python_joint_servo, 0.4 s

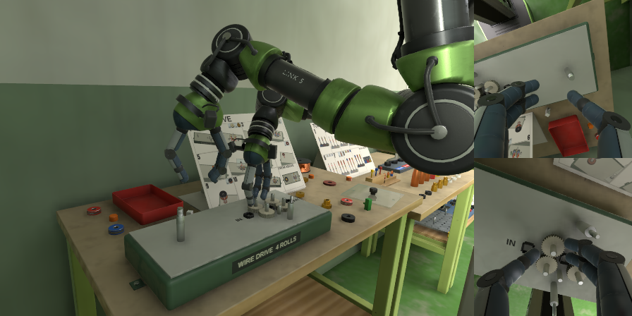R joints -45 7 90 37 -83 111, 359 147 96, 1 -1 -100, 41 -91 1, 34, tips 0 -27 145, 12 24 147, -12 25 147. L joints 11 -22 135 -32 -89 -130, 330 328 192, 0 0 -100, 39 92 0, 39, tips 0 29 145, 12 -28 147, -12 -28 147. Torso joints 787. Base. Camera -136 620 360, 75 -62 -24, -63 -77 3
right.servo_j([-0.785, 0.129, 1.576, 0.639, -1.445, 1.930])
right.gripper.move(0.034)
right.move_thumb(0.000, -0.027, 0.145)
right.move_index(0.012, 0.024, 0.147)
right.move_middle(-0.012, 0.025, 0.147)
left.servo_j([0.186, -0.383, 2.356, -0.566, -1.545, -2.263])
left.gripper.move(0.039)
left.move_thumb(0.000, 0.029, 0.145)
left.move_index(0.012, -0.028, 0.147)
left.move_middle(-0.012, -0.028, 0.147)
torso.move(0.787)
base.move(0.000, 0.000, 0.000)

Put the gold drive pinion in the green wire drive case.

right.servo_j([-0.656, 0.005, 1.816, 0.674, -1.618, 1.905])
right.gripper.move(0.037)
right.move_index(0.012, 0.027, 0.147)
right.move_middle(-0.012, 0.026, 0.147)
left.servo_j([0.186, -0.384, 2.357, -0.566, -1.545, -2.262])
left.gripper.move(0.040)
left.move_thumb(0.000, 0.029, 0.146)
